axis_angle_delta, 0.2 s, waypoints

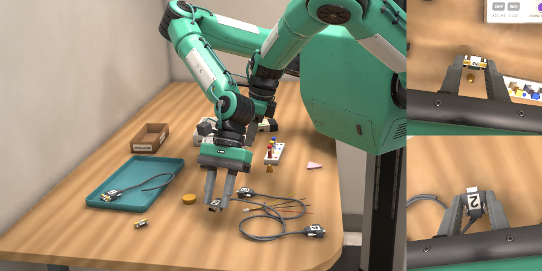R 575 85 57, 44 27 -86, 52 -86 0, 32. L 366 -94 95, 18 -17 -97, -68 -73 0, 30. Base. Camera 1000 885 557, -42 -83 -36, -88 47 -7

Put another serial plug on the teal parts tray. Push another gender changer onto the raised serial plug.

right position: -0.3 -0.4 2.6; rotation: -0.53 0.85 0.00 4.1; gripper: 2.2
left position: 0.1 0.0 2.2; gripper: 2.0
base: 0.0 0.0 0.0
